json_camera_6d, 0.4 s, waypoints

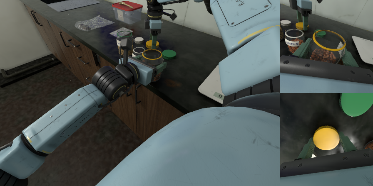R 66 -259 695, -1 68 73, 7 73 -68, 66. L 48 -116 485, 60 -44 67, 79 45 -42, 78. Camera 364, 0 -68 -74
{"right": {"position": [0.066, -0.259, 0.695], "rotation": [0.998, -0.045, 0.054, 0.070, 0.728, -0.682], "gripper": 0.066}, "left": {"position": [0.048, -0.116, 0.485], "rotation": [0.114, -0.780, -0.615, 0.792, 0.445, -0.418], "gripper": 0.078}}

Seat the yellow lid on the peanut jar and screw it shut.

{"right": {"position": [0.062, -0.288, 0.613], "rotation": [0.829, -0.405, 0.385, 0.559, 0.606, -0.566], "gripper": 0.056}, "left": {"position": [0.048, -0.116, 0.485], "rotation": [0.114, -0.780, -0.615, 0.792, 0.445, -0.417], "gripper": 0.068}}
